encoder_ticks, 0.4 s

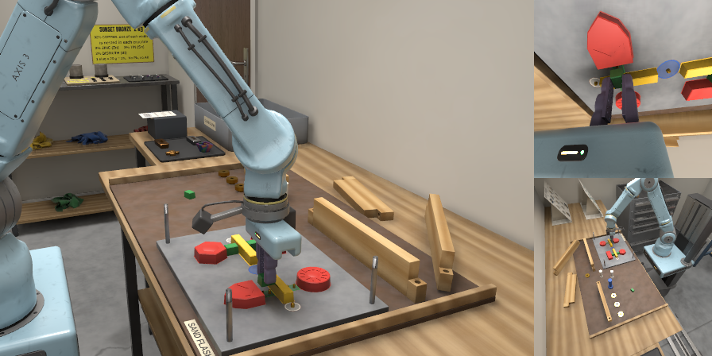R joints 30 27 5 117 -15 42 -34, 453 -194 62, 0 0 -100, 0 100 0, 14. Torso joints 456. Base. Camera 162 -840 445, 39 86 -32, 91 -41 1
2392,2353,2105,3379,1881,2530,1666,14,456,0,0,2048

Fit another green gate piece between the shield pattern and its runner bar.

2392,2356,2105,3380,1881,2525,1666,0,456,0,0,2048
